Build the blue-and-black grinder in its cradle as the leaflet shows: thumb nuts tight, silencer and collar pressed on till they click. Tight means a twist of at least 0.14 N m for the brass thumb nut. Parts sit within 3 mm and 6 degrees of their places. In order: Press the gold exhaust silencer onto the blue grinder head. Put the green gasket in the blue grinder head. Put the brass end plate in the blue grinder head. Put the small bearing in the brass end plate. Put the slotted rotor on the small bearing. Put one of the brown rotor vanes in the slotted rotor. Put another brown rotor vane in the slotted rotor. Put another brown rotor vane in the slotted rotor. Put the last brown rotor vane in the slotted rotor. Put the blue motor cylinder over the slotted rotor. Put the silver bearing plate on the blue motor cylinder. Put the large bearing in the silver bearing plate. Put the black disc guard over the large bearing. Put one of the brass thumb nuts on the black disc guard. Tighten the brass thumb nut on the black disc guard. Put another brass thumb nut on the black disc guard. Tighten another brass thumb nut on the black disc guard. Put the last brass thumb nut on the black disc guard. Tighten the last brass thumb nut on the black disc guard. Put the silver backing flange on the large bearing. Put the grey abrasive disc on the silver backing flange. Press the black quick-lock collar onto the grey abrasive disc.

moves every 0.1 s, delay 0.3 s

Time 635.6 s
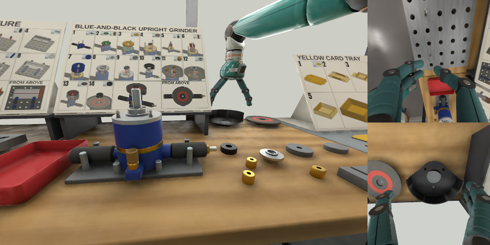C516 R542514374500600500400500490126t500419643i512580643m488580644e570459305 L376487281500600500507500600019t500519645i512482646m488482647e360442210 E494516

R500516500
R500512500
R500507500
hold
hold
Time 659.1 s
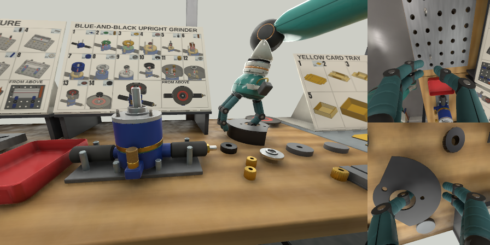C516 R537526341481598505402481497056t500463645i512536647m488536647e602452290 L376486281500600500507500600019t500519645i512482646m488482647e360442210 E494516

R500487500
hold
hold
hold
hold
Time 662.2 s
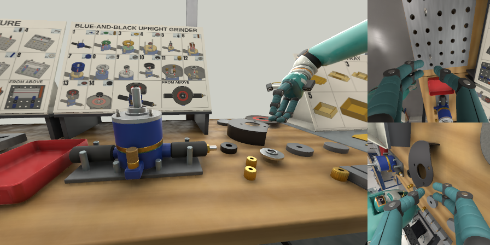C516 R565518342434567466560574530015t500483646i512516647m488516646e603462291 L376486281500600500507500600019t500519645i512482646m488482647e360442210 E494516

R502507498500517507500e520508475
R500503499500508503500e509503488
hold
Re501505499
hold
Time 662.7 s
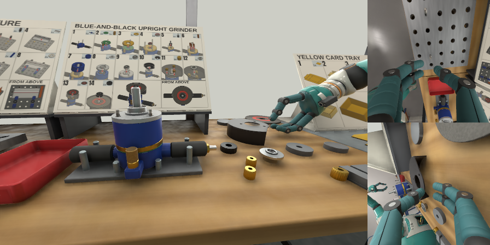C516 R567523342415553498553585501015t500483646i512516647m488516646e621469273 L376486281500600500507500600019t500519645i512482646m488482647e360442210 E494516

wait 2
R500500500
R499500500
R493500501
R486501501e499507501
R483501501e500510498
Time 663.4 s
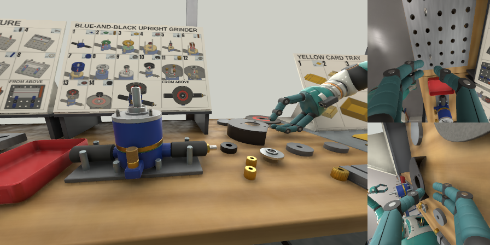C516 R567523342415553498553585501015t500483646i512516647m488516646e622470272 L376486281500600500507500600019t500519645i512482646m488482647e360442210 E494516

R485501500e500509499
R487499500e499506501
R489499500e499505501
R490496499e500503499
R492494499e501502498
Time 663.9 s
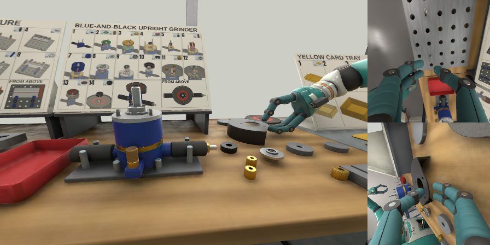C516 R561524342415553498553585500015t500483646i512516647m488516646e621473272 L376486281500600500507500600019t500519645i512482646m488482647e360442210 E494516

R494490500e501499499
R495489500e501499499
R495486500e501498499
R495487500e500498500
R494488500m500498499
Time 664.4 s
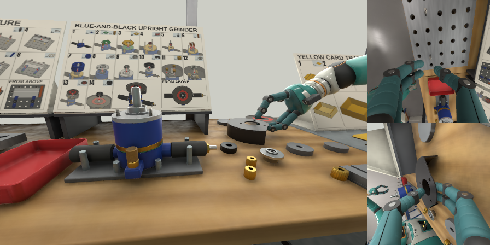C516 R556521342415553498553585500017t500483646i512517647m488517647e621475272 L376486281500600500507500600019t500519645i512482646m488482647e360442210 E494516

R493488500i500498499
R493490500
R493491500m500498500
R495494500m500498500
R498497500
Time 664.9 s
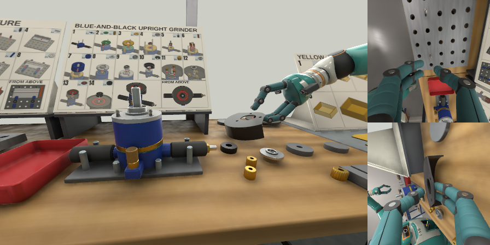C516 R552515342415553498553585500017t500483646i512517647m488517647e622474272 L376486281500600500507500600019t500519645i512482646m488482647e360442210 E494516

R499499500
hold
hold
hold
Rt500505500i500500501
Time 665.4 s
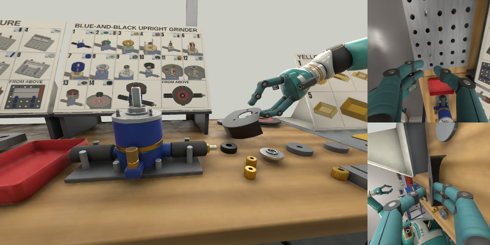C516 R550512342415553498553585500016t500483646i512516646m488516647e621473272 L376486281500600500507500600019t500519645i512482646m488482647e360442210 E494516

R499501500i500501500m500499500
Rt500505500
Rt500505500
Rt500505500m500499500
Rt500505500
Rt500501499i500499500m500497499
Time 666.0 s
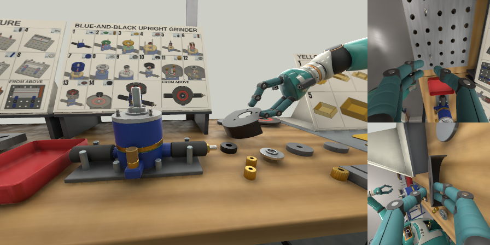C516 R550512342415553498553585500011t500488646i512517647m488516647e621473272 L376486281500600500507500600019t500519645i512482646m488482647e360442210 E494516

Rt500505497i500495499m500493498
Rt500510494i500490497m500489496
Rt500514492i500487495m500486494
Rt500511494i500490496m500489495
R500499499t500511495i500490496m500488496
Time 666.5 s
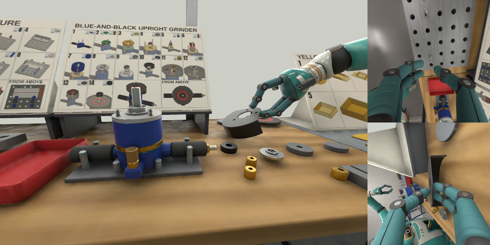C516 R550512342415553498553585500003t500494644i512515646m488514647e621473272 L376486281500600500507500600019t500519645i512482646m488482647e360442210 E494516

R500498499m500489496
R499497500501500499500
R499497501m500488495
R499497500500500499500
hold
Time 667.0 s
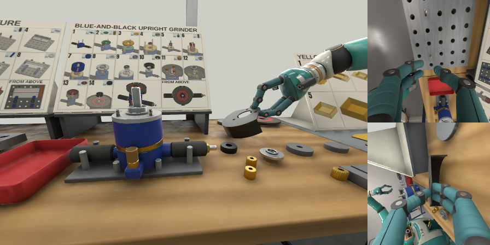C516 R550512342415553498553585500000t500497643i512513645m488512646e621473272 L376486281500600500507500600019t500519645i512482646m488482647e360442210 E494516

hold
hold
R498493500501497489500
R497487501502493479500
R496485501503491475500
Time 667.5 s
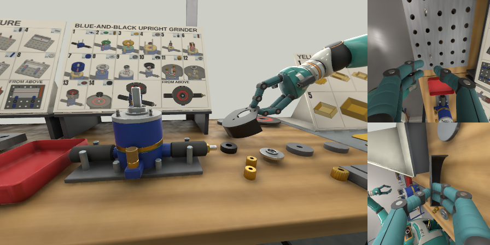C516 R549511342416555499555584501000t500497643i512513645m488512646e621472272 L376486281500600500507500600019t500519645i512482646m488482647e360442210 E494516

R497488501503489476500
R498489502504485478500
R498492502505483480500
R497494501506481482500
R497495500506478484500
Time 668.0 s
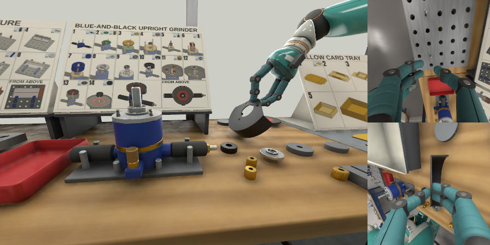C516 R548507342440579491578561512000t500497643i512513645m488512646e615465280 L376486281500600500507500600019t500519645i512482646m488482647e360442210 E494516

R497496500507476488500
R498497500507476490500t500513493i500489496
R499497500506475492500e488493508
R499498500506474493500
R498498499506474495500
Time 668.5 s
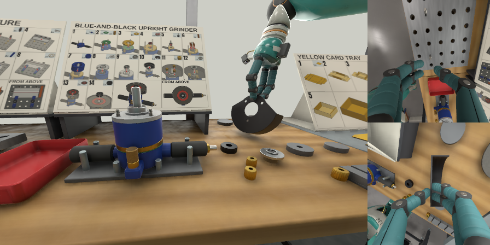C516 R548504342473595485582531548000t500497644i512513645m488511646e604461290 L376486281500600500507500600019t500519645i512482646m488482647e360442210 E494516

R498498499506474496500
R499499499506474497500
R500499499506474497500
R500499499506474498500
R499498499506474499500
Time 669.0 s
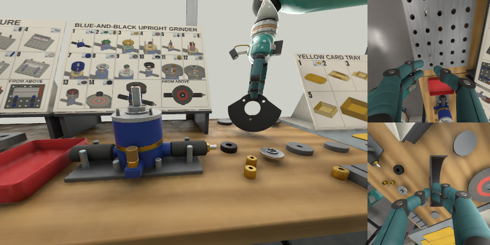C516 R548504342493599489548513587000t500497644i512513646m488511646e599458293 L376486281500600500507500600019t500519645i512482646m488482647e360442210 E494516

R499499499506474500500e505496496
R500499499506474500500
R500498499506474501500
R500499499506474501500
R501499499506474502500
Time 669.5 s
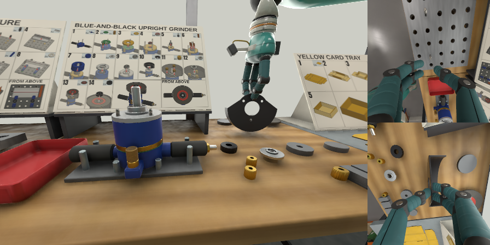C516 R547504342500600499500501600000t500497643i512513646m488511646e600458293 L376486281500600500507500600019t500519645i512482646m488482647e360442210 E494516

R501499499506474503500
R501500499507474504500
R501499499507474505500
R502500499506475505500
R502500500506475506500e514500487
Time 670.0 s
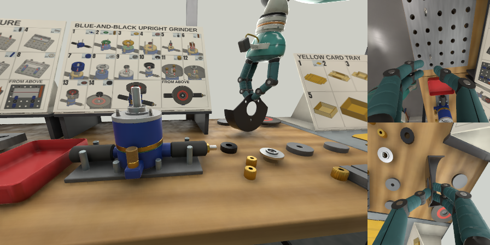C516 R548504342495599509453489587000t500497643i512513646m488511646e605458289 L376486281500600500507500600019t500519645i512482646m488482647e360442210 E494516

R502501500506475508500
R502501499506475509500
R503501499506475511500
R504501500505476512500
R504502501504477513500
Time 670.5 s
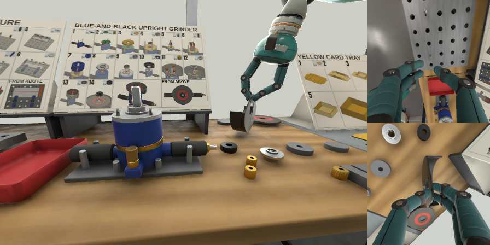C516 R548505342477596515420473554000t500498643i512513646m488511646e613459282 L376486281500600500507500600019t500519645i512482646m488482647e360442210 E494516

R504503501504477514500
R504503501503479514500
R504502501501482513500e499509502
R502502501500488508500
R501501500500494504500
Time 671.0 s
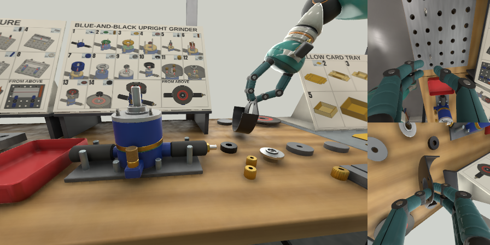C516 R550506342451587507414450512000t500498643i512513646m488512646e619464276 L376486281500600500507500600019t500519645i512482646m488482647e360442210 E494516

hold
hold
hold
R503502500500500503500
R506505499500500507500
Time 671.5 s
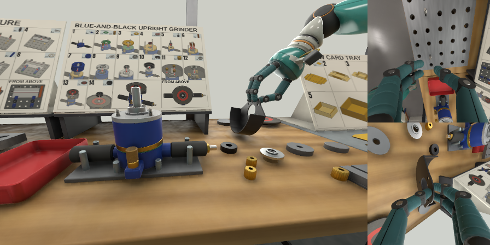C516 R550507342441581499419441499000t500498643i512513646m488512646e618467276 L376486281500600500507500600019t500519645i512482646m488482647e360442210 E494516

R512506500500500510500
R516505500500500511500
R516506500500500510500
R516508501500500509500t500510494i500487494m500487494
R516509501499500509500
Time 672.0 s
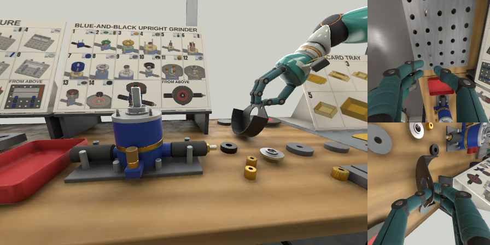C516 R553509342434576499424434499000t500498643i512513646m488512646e620469274 L376486281500600500507500600019t500519645i512482646m488482647e360442210 E494516

R515510500499500508500
R513511500500500507500
R511510500500500505500i500489496
R507507500499500503500
R503503500
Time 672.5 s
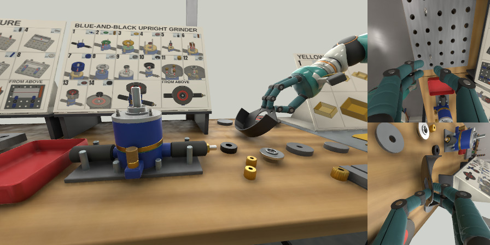C516 R561513342422563499437422499000t500498643i512512646m488511646e623474270 L376486281500600500507500600019t500519645i512482646m488482647e360442210 E494516

hold
hold
hold
R503507500500500501500t500509496i500491497m500490496
R506513500t500508496i500493497m500491496
R506514500500500501500t500507497i500494498m500492497e500503499
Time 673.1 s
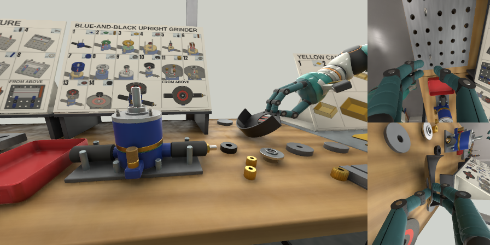C516 R565516342419559499441419499000t500497643i512512646m488511646e623477269 L376486281500600500507500600019t500519645i512482646m488482647e360442210 E494516

R505512500t500507497i500495498m500493497
R504512500t500506497m500493498
R502512500i500496499m500494498
R502511500500500499500
R502510500i500497499
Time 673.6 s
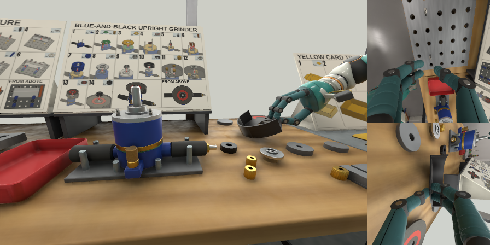C516 R568522342418558499442418499000t500496644i512512646m488511646e623478269 L376486281500600500507500600019t500519645i512482646m488482647e360442210 E494516

R501506500500500499500m500495498
hold
Ri500498499
hold
R500499500500500499500t500506497m500496499
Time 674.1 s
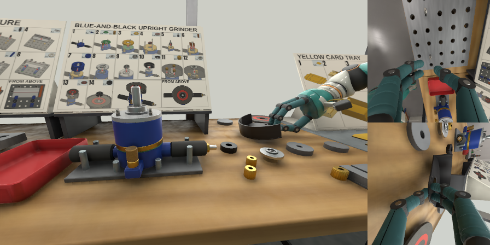C516 R569527342419558499442419499000t500494645i512512646m488511646e622481269 L376486281500600500507500600019t500519645i512482646m488482647e360442210 E494516

R498498500500500498500t500502499i500499500m500499500
R496497500500500497500t500499500i500501500m500501500
R496497499500500497500t500498500i500502500m500502500
R497496500500500496500t500497500i500504500m500504500
R496495500500500496500t500496499i500505500m500505500
R495495500501500497500t500485500i500511501m500510501
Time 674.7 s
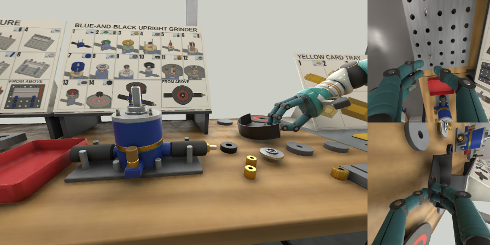C516 R568526342421561498439421499003t500492645i512512646m488512646e622480270 L376486281500600500507500600019t500519645i512482646m488482647e360442210 E494516

R496496499500500497500t500484500i500508501m500507501
R496496500500500496500t500485499i500505500m500505500
R496501500500500491500t500491499i500501500m500502500
R497505500501500487500t500496499
R501504500501500489500t500500499
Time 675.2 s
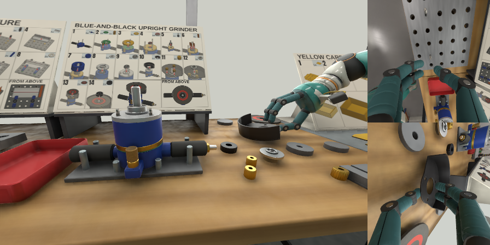C516 R566524342425566499434425499028t500476646i512522646m488521647e623477270 L376486281500600500507500600019t500519645i512482646m488482647e360442210 E494516

R504502500500500492500t500503500
R505502500t500505500
R506501500500500498500t500505500
R507501500t500505500
R507500500500500498500t500504501
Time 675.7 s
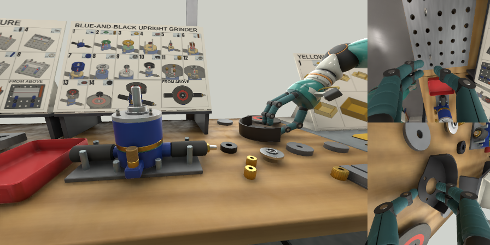C516 R566526342438578499422438499035t500470645i512522646m488522647e622474271 L376486281500600500507500600019t500519645i512482646m488482647e360442210 E494516

R506498500500500497500
R505494500500500496500
R502486500500500490500
R497478500501500485500
R486479500501499482500e491482512
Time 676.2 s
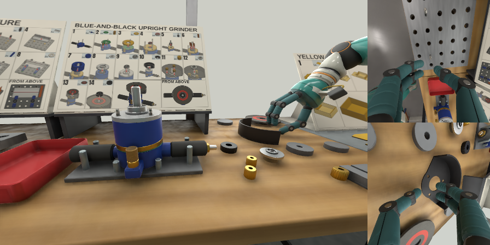C516 R569526342440580499420440499028t500476645i512522646m488522647e623473270 L376486281500600500507500600019t500519645i512482646m488482647e360442210 E494516

R477486499500499480500
R470492500501500481500
R467498500501500483500
R466499499501500485500
R466499499501500485500
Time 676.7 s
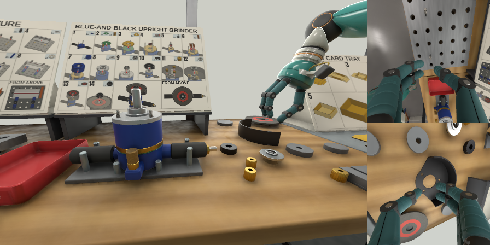C516 R564518342468595499405468498028t500477646i512522646m488522647e619466276 L376487281500600500507500600019t500519645i512482646m488482647e360442210 E494516

R469499499500500486500
R474500499500500488500
R484501499500500493500
R493500500500500497500
hold
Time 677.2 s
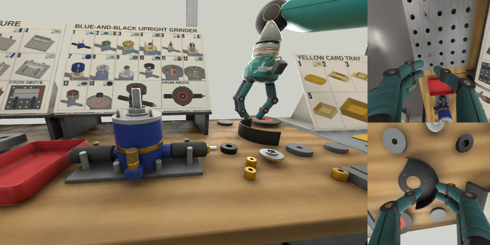C516 R548517342493600500400493499028t500477646i512522646m488522647e605466290 L376487281500600500507500600019t500519645i512482646m488482647e360442210 E494516

R499500500
hold
hold
hold
R495504499501499492500
R490509499501498484500
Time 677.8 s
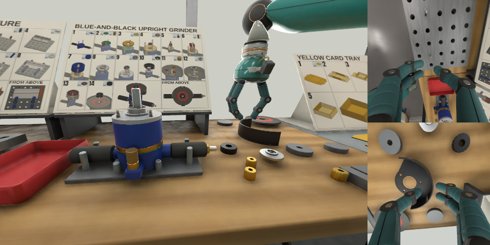C516 R543517342500600500400500499028t500477646i512522646m488522647e600467294 L376487281500600500507500600019t500519645i512482646m488482647e360442210 E494516

R491513499500499487500
R496515499500500494500
R500515499
R501514499e499503501
R500512500
